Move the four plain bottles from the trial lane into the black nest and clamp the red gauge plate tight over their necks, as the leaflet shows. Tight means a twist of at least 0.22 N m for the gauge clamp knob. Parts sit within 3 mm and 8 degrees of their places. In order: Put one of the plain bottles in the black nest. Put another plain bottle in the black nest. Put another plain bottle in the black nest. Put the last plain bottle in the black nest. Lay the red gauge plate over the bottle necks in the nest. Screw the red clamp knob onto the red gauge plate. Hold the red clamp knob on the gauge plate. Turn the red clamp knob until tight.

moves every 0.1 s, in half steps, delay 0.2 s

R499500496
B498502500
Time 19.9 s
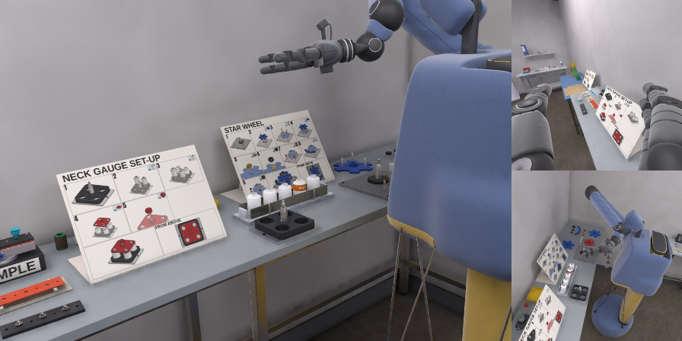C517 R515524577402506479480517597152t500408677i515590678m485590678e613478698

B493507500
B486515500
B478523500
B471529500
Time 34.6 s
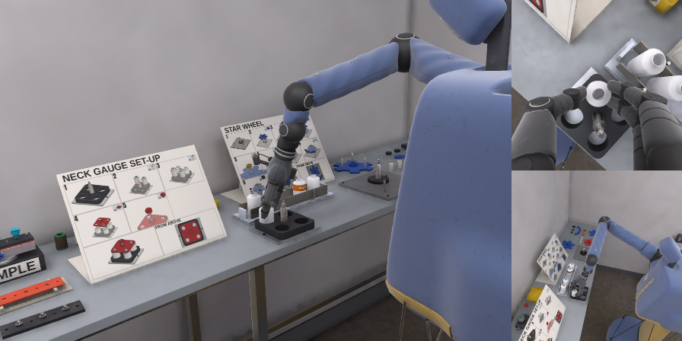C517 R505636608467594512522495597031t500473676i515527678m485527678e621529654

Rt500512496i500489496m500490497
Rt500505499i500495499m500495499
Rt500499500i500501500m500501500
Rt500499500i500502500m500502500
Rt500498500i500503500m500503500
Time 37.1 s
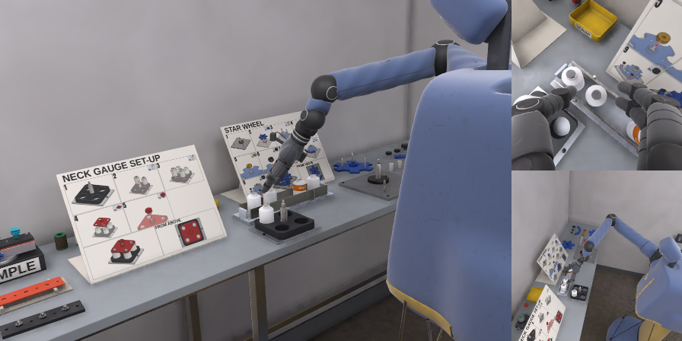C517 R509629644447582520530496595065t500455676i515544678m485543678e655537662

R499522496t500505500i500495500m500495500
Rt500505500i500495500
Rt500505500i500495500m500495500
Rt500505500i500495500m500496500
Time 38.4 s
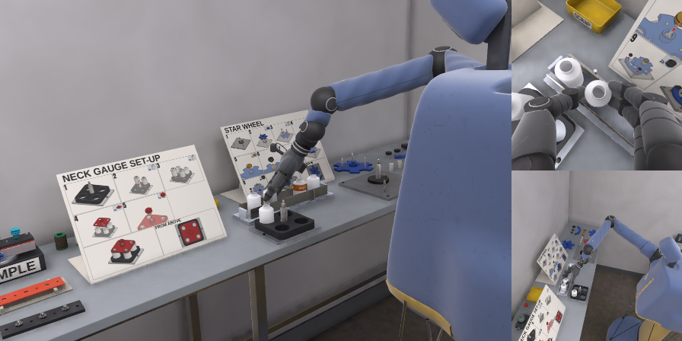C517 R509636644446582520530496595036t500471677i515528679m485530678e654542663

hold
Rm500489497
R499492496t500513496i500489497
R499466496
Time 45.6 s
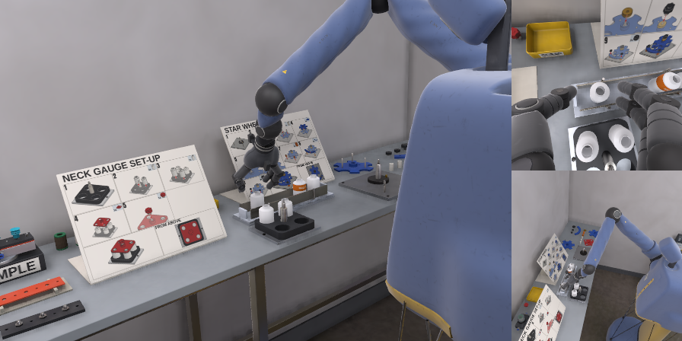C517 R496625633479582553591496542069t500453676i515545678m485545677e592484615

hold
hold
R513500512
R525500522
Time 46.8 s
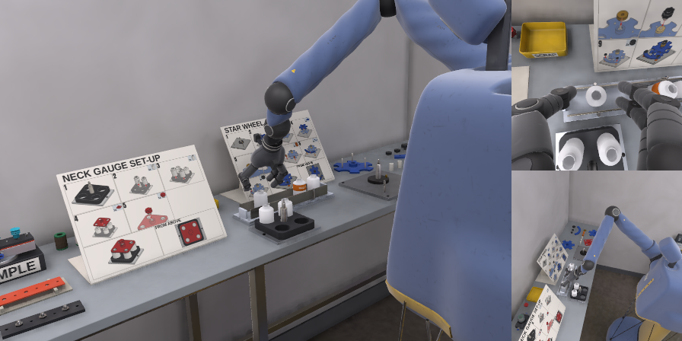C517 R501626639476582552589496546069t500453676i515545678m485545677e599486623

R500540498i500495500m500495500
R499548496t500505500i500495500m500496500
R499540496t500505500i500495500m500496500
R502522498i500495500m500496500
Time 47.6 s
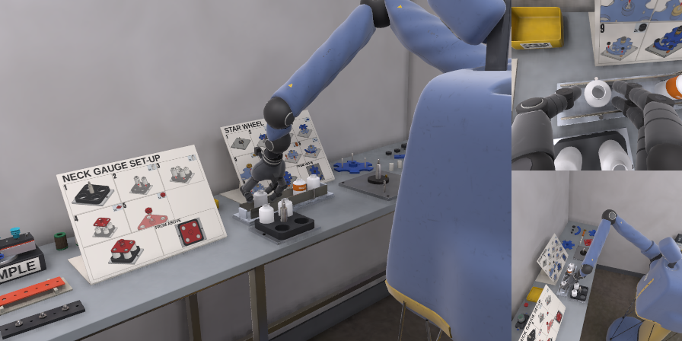C517 R501637639476582552589496546052t500462676i515536678m485538678e595494625

Rt500504500i500495500m500496500
Rt500504500i500495500m500496500
Rt500504500i500495500m500496500
Rt500504500i500495500m500496500
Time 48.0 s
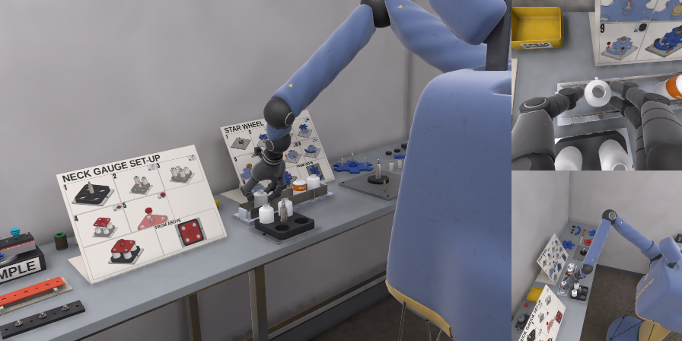C517 R501637639476582552589496546042t500467676i515530678m485533678e595494625

Rt500504500i500495500m500496500
Rt500502499i500498499m500499500
Rt500507498i500495498m500496499
Rt500513496i500491497m500492498
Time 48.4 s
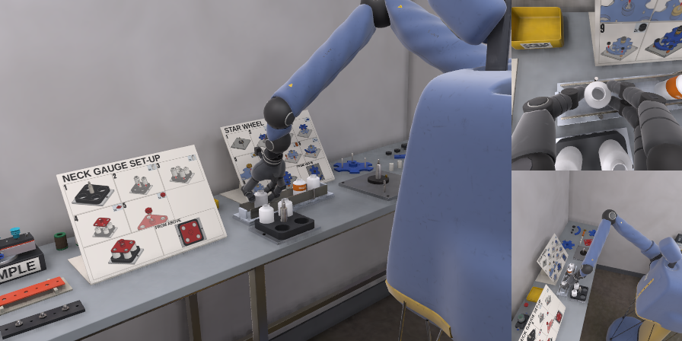C517 R501637639476582552589496546035t500470677i515526679m485530678e595494625

Rt500514495i500489496m500490497
Rt500514496i500489497m500489497
R500492498i500488497
R500466498e511480494
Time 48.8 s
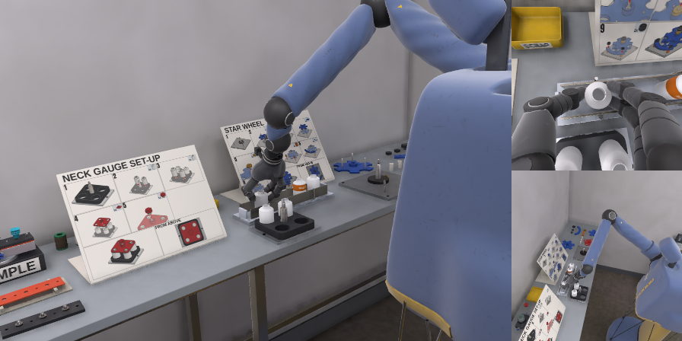C517 R501637639476582552589496546032t500472676i515525678m485529678e595494625

R499436496i500489497m500489497e522462489
R501408494e534448485
R503400487e537444480
R510414459e525448471
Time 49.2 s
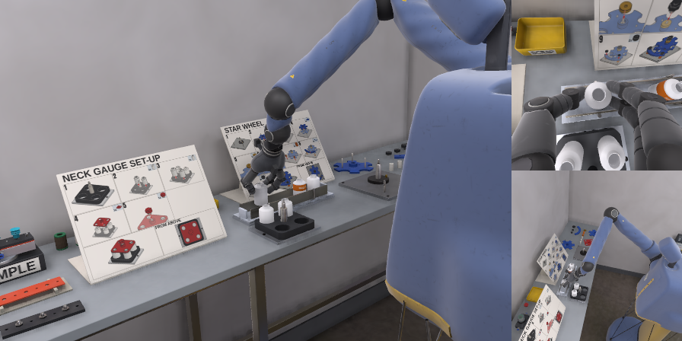C517 R501628639476582552589497546032t500472676i515524678m485529678e598489623

R520442429502502500500e505456464
R528468407504504499500e486466460
R530488396504504499500e471474457
R533500393504506499500e464478454
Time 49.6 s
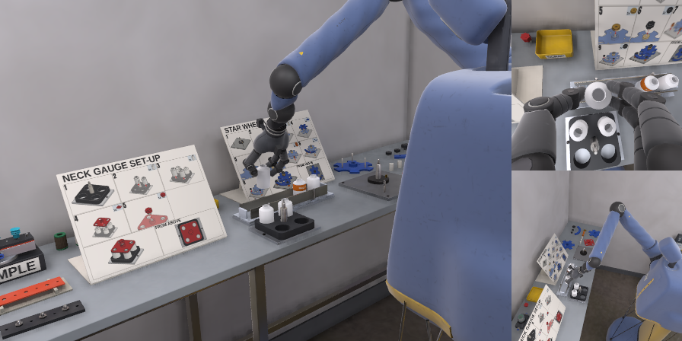C517 R504611628476581553589497545032t500472676i515524678m485529678e603476617

R535502393e459482449
R534506395502504500500e454486446
R531514402502506502500e448492445
R524532426502506500500
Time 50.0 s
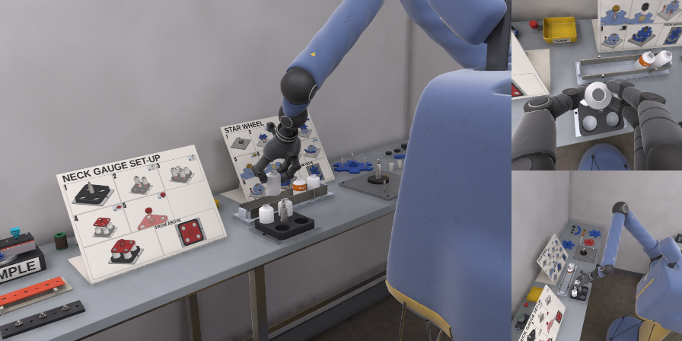C517 R512611606477580556590496543032t500472676i515524678m485529678e597470606

R513550453504504499500
R505562476
R502564489502502500500
R501556496
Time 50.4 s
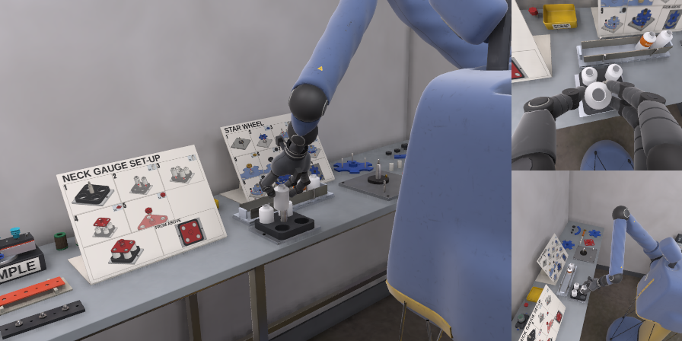C517 R516619593478578558592496540032t500472676i515524678m485529678e586471596

R499546496500502500500
R502526498
hold
hold
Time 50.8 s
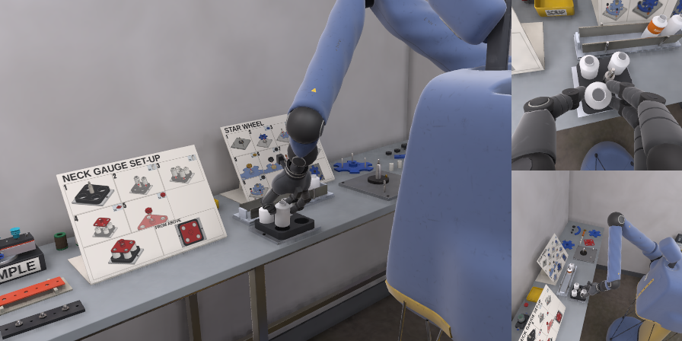C517 R516631593480578559592496538032t500472676i515524678m485529678e576480596

hold
hold
R496500499502500500500
R494502501502500502500
hold
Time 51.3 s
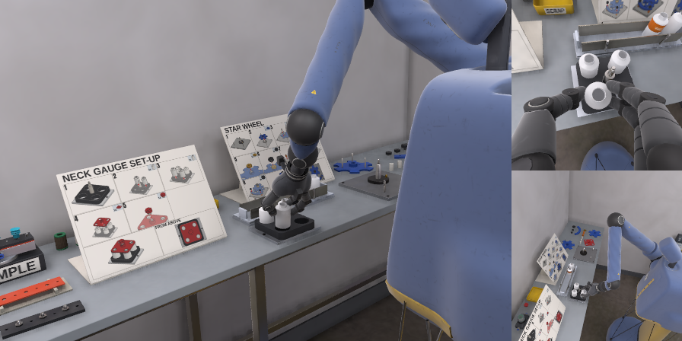C517 R517631593479578559592496538032t500472676i515524678m485529678e575481596

R501502496
R504504491e495502495
R504506491
R502506491
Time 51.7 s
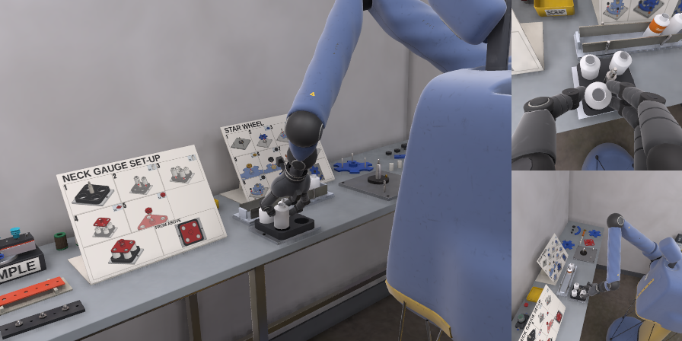C517 R516632593479578560592496538032t500472676i515524678m485529678e574482596

R502506491
R502506491
R501506496498500498500
R500508500493500497500
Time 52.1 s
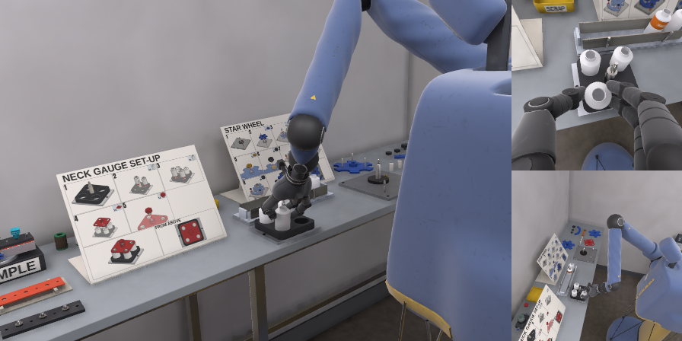C517 R517634591479578560592496538031t500473676i515524678m485529677e573482594

R499508504491500496500
R497506507491500496500
R497506507491500498500
R497506507491500498500
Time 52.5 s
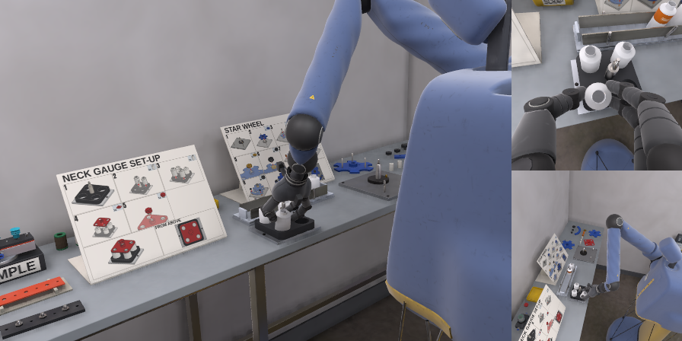C517 R517636591480580556592496538031t500473676i515524678m485529677e574484598

R497506507491500496500
R497506505491500496500
hold
R500500500
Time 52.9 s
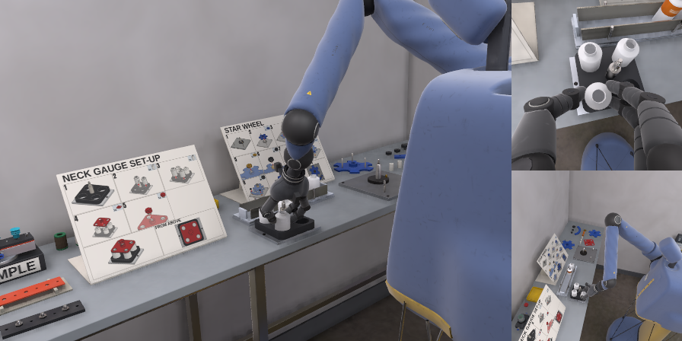C517 R516638593483584551592496538031t500473676i515524678m485529677e578486604

hold
hold
R500502498t500508498i500494498m500493499
Rt500501500i500499500m500499500
Rt500499500i500501500m500501500
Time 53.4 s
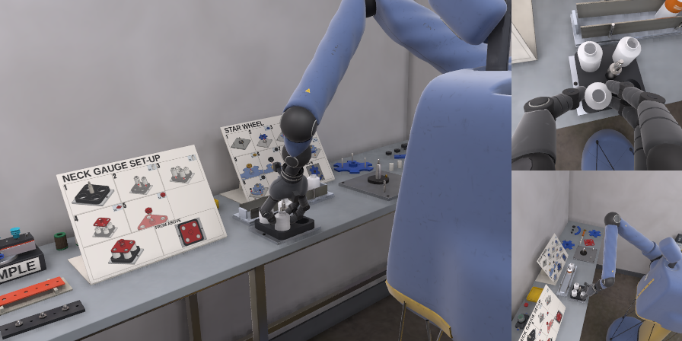C517 R516638593483586549592496539031t500473676i515524678m485529677e580486606

R500496498t500498500i500502500m500502500
R500470502t500497500i500503500m500504500
R504442507t500494500i500509500m500506500
R513430526500492500500t500485500i500518500m500515501e564452516
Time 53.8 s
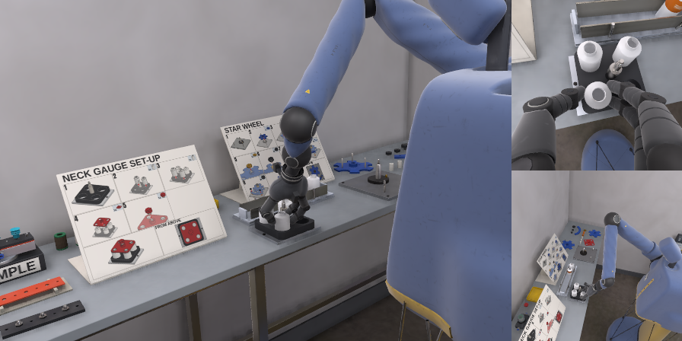C517 R516638593483586549592496539035t500470676i515526678m485531677e580486606

R522434549500484500500t500485500i500517500
R533450571500476500500m500509500
R538470584500472500500
R539484592500470502500
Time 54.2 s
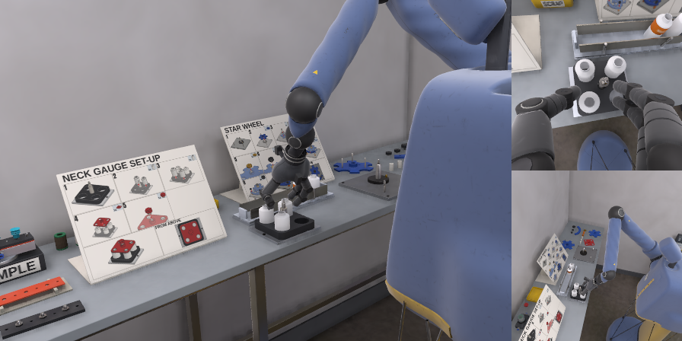C517 R518625600481585548590496544061t500458677i515540679m485542678e593477609

R539492594500470502500e636520585
R541496594500470500500e641528580
R539498592500470500500e643536573
R539498592500470502500e647544568
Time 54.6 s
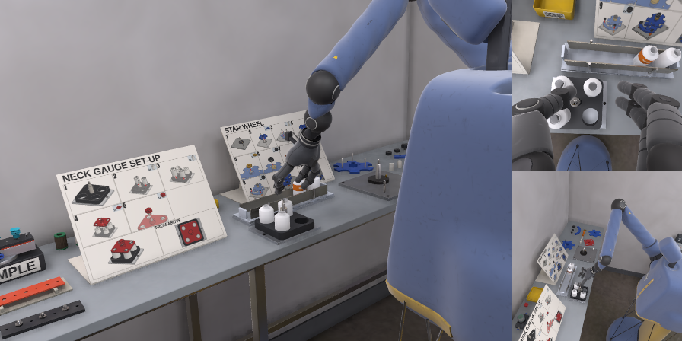C517 R526621619470585543578496562069t500453677i515545678m485545678e620477627

R539498594500470502500e647548560
R539496594500470502500e643550549
R539498594500472500500e635552540
R539498594500474500500e621550531
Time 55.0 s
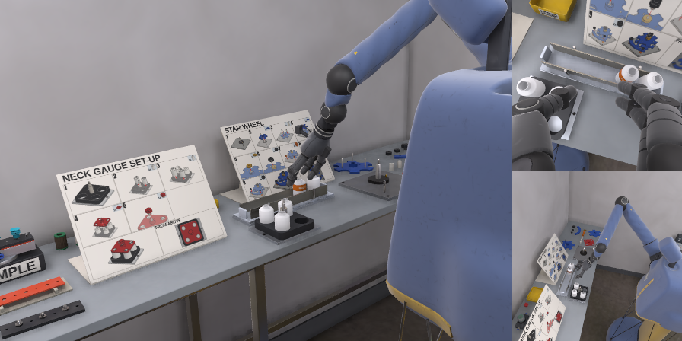C517 R534621640461585535562496578069t500453677i515545678m485545678e650485640

R539500592500476502500e606548521
R536504587500476502500e601568526
R533510581500474500500e601598535
R524514556500478500500e573590530
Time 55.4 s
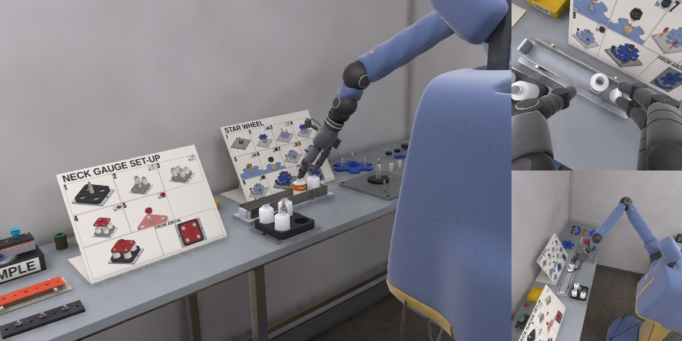C517 R543622661455585527546496589069t500453677i515545678m485545678e675494647

R514516530500486502500e542562518
R502506508500492502500e518530509
Re507516505
hold
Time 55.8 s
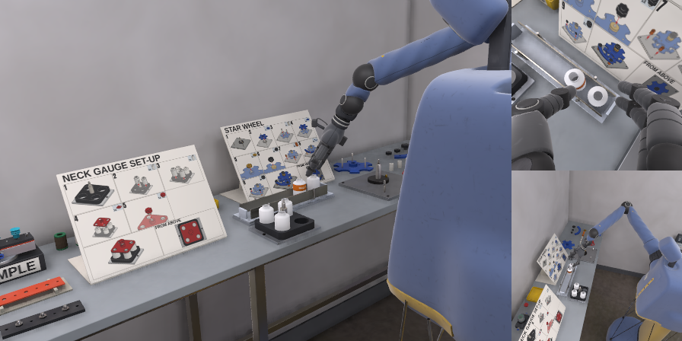C517 R548625674451585519531497595069t500453677i515545678m485546678e690510652

R501498496
R502500498500502498500t500504500i500496500m500496500
R500506498498502492500t500505500i500495500m500495500
R498514498498500488500t500505500i500495500
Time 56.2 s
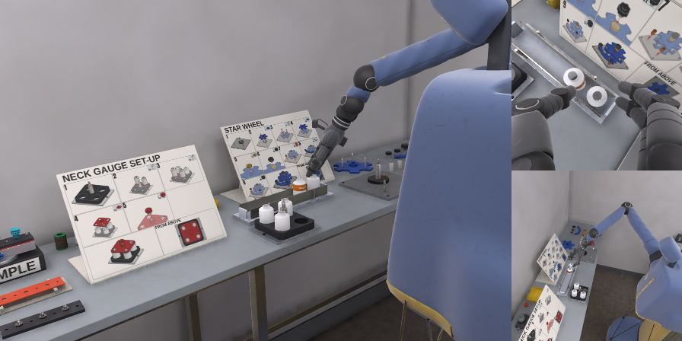C517 R548625674451585518530497595069t500453677i515545678m485545678e691511652

R498526498497500486500t500505500i500494499m500495500
R500534498498500488500t500505500i500495499m500495500
R502534498498500492500t500505500i500495500m500495500
R502528498t500505500i500495500m500495500
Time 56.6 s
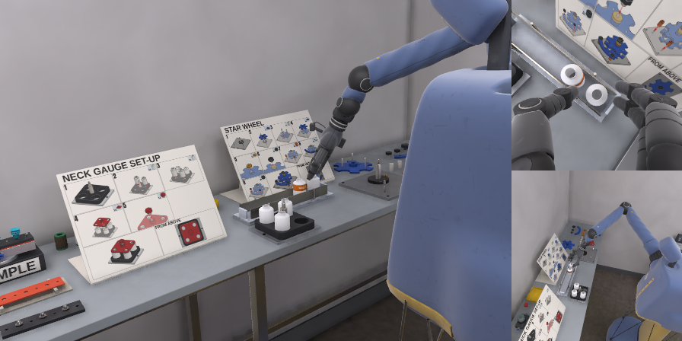C517 R548629674457589517530496595059t500458677i515540678m485541678e685510653

R502514498t500505500m500495500
R499502496t500505500i500495500m500495500
Rt500505500i500495500m500495500
Rt500505500m500496500
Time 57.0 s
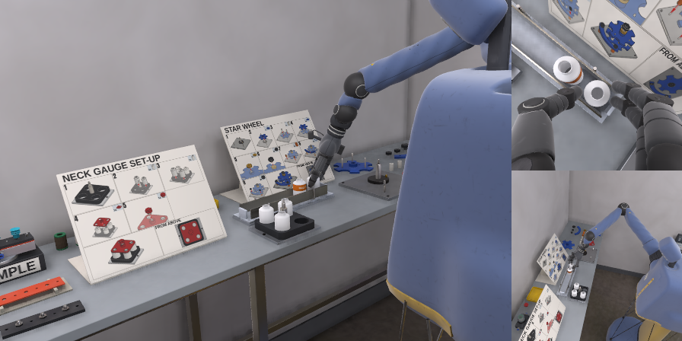C517 R549635674460590516530496595048t500464677i515534678m485535678e682512654

Rt500505500i500495500m500496500
Rt500505500i500495500m500496500
Rt500505500m500496500
Rt500501500i500499500m500499500
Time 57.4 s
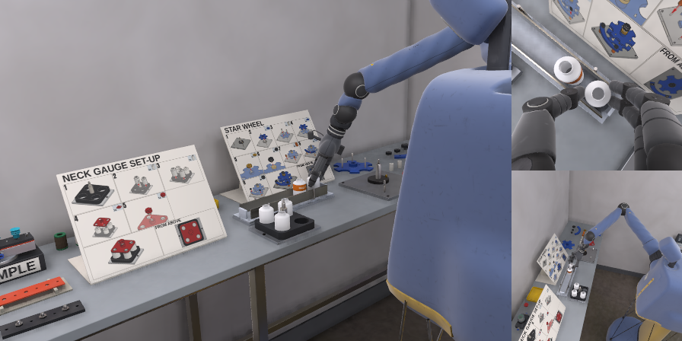C517 R548635674460590516530496595037t500470677i515529678m485530678e682512654

Rt500506498i500496499m500496499
Rt500512496i500492498m500492498
Rt500515495i500489497m500489497
hold
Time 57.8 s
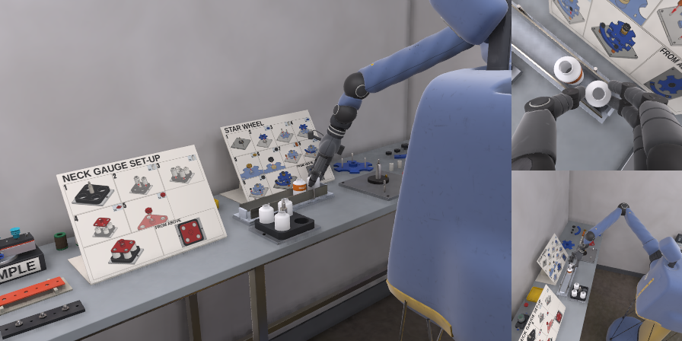C517 R548635674460590516530496595034t500472677i515528678m485529678e682512654

Rt500514495i500488496m500488496
R500492498
R500466498m500488497
R499436494i500489497e511468485
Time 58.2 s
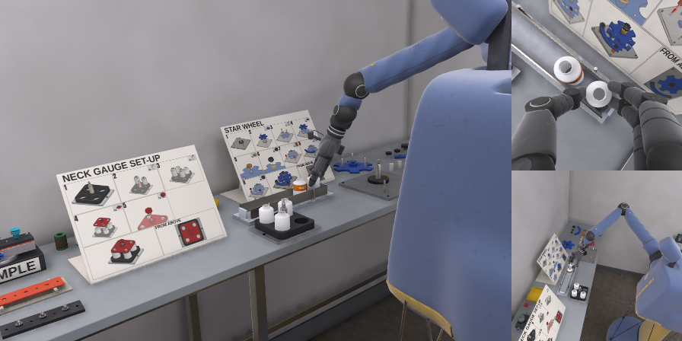C517 R548635674460590516530496595031t500474676i515527678m485528678e682512654

R497412484e512456479
R492406469500500500500e510456480
R484432440500500502500e501466484
R478464411500500502500
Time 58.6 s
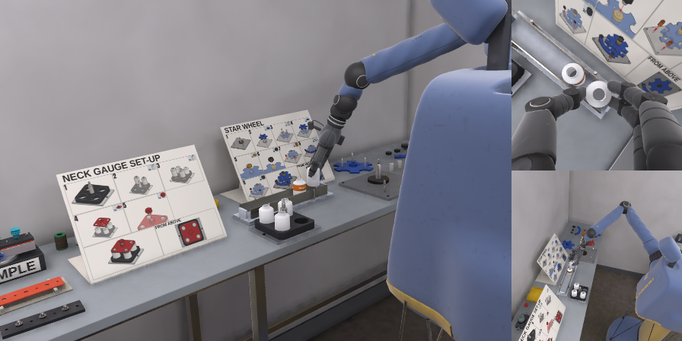C517 R548624673460590516530496595031t500474676i515526678m485528678e684506651

R475488395501500504500
R472494393
R474500391501500504500e461484498
R474498391501500504500
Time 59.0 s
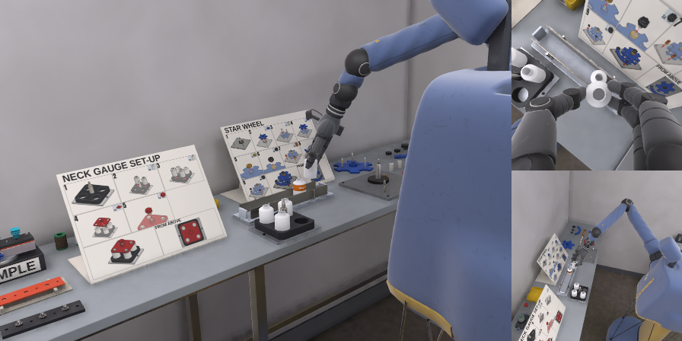C517 R544614656458589517530496595031t500474676i515526678m485528678e682499648

R474496391503500504500
R476498391
R474498391501498504500e436480488
R475502395e434480487
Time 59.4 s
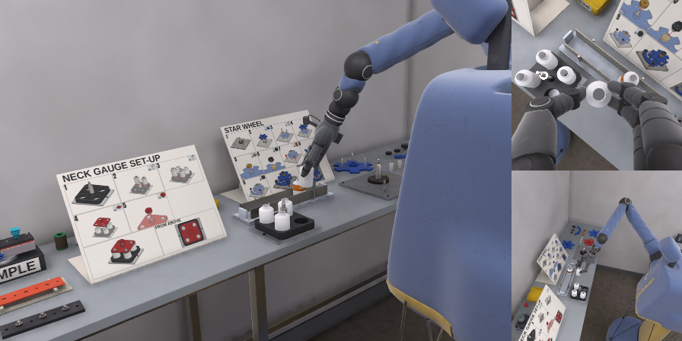C517 R539614634455587519531495595031t500474676i515526678m485528678e671494647

R479514404501500504500e431490492
R482528422e432504497
R488546449e445524509
R494556473e461538518
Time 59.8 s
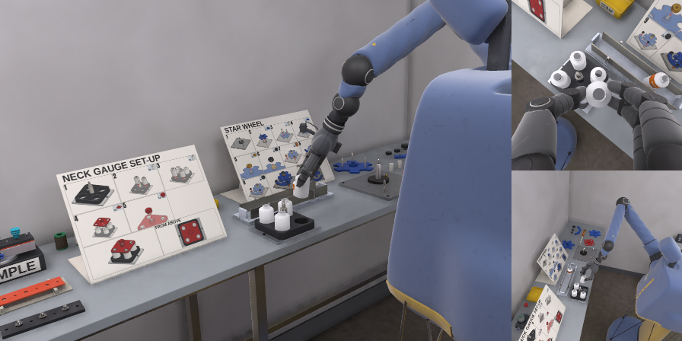C517 R534616612453586520531495595031t500474676i515526678m485528678e655489644

R498554490e478542523
R499546496e486540521
R499524496e497526515
Re504512507
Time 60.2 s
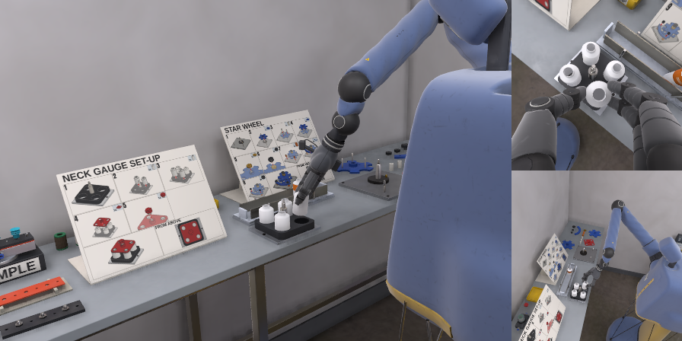C517 R532627605453586519531496595031t500474676i515526678m485528678e644494645

hold
hold
hold
R500500498
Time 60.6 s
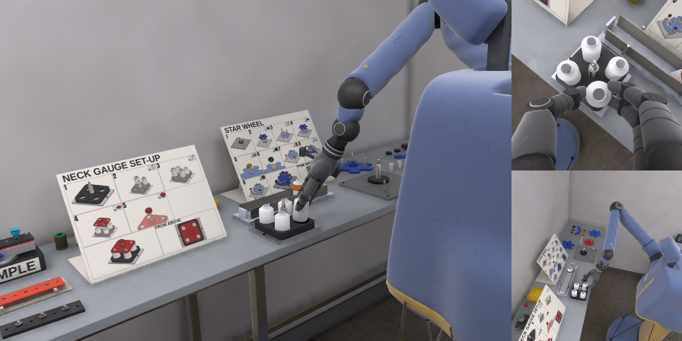C517 R532631605453586519531496595031t500474676i515526678m485528678e642497647

R501502496
R503504493
R507506493
R507506494
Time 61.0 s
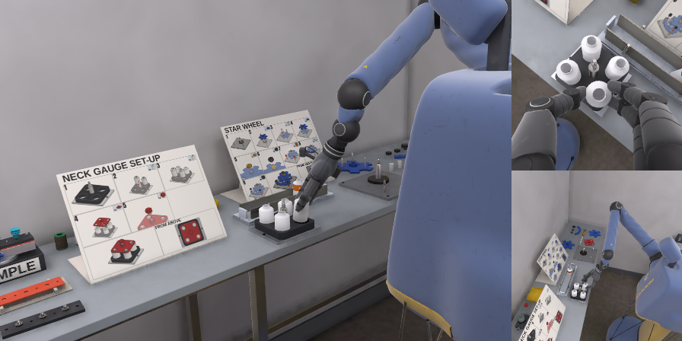C517 R533631604453586519531496595031t500474676i515526678m485528678e642497647

R507506494
R507506494
R504508497500500498500
R498508498499500494500
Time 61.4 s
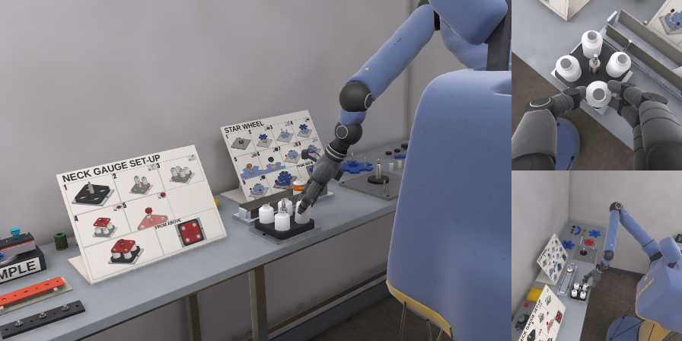C517 R534633604453586519531496595031t500474676i515526678m485528678e642498647

R492506500498500490500
R490506500498500488500e480494494
R492506500498500490500e482494493
R492506500498500490500
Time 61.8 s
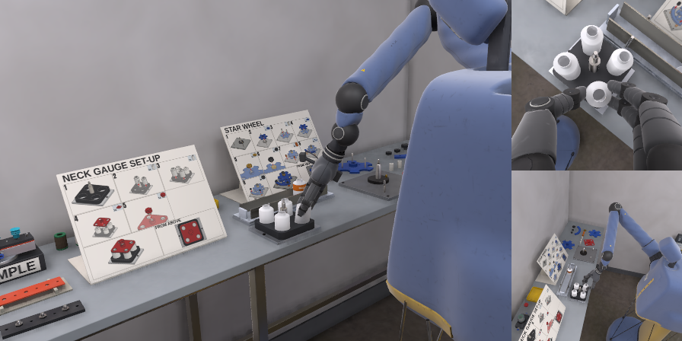C517 R533635604457588518530495595031t500474676i515526678m485528678e640499647

R492506500496500491500
R492504500496500491500
hold
hold
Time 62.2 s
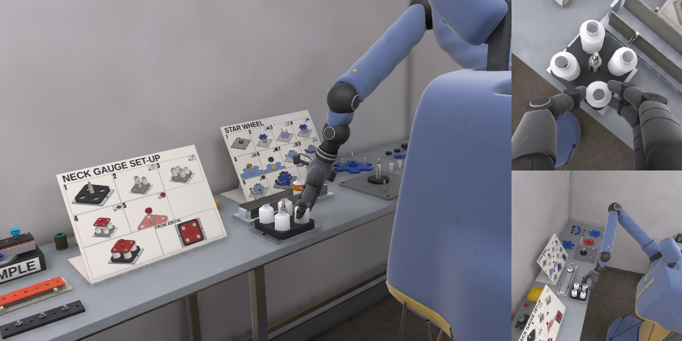C517 R532637604463592516530496595031t500474676i515526678m485528678e636498645

hold
R500500498t500508498i500493498m500492498
Rt500501500i500499500m500499500
Rt500499500i500501500m500501500
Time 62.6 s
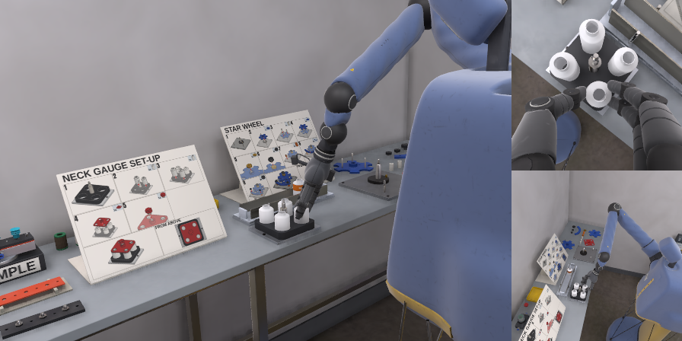C517 R532637605465592515530496595031t500474676i515527678m485528678e634497645

R502494498t500498500i500503500m500503500
R504466499t500497500i500504500m500504500
R507438505t500493500i500506500m500506500
R525426523502506502500t500491500i500508500m500507500e567458490
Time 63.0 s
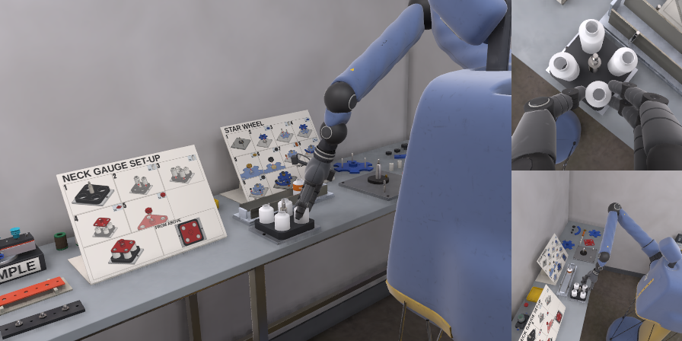C517 R532636605465592515530496595036t500471677i515529678m485530678e635497645

R548432543503512504500i500506500m500505500e591464494
R565456560503516504500e605486505
R574482571503518504500e607508513
R576496574503518504500e607518515
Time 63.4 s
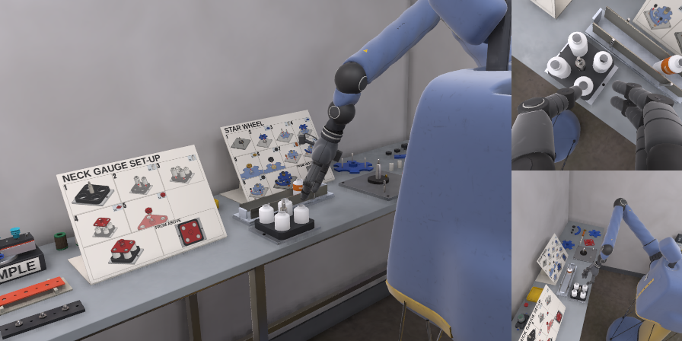C517 R539622612463591519535495593051t500463677i515536678m485537678e648489643

R576498574503518504500e606522511
R576498572503518504500e608524509
R578498572503518504500e609528504
R578496574505520503500e606532501
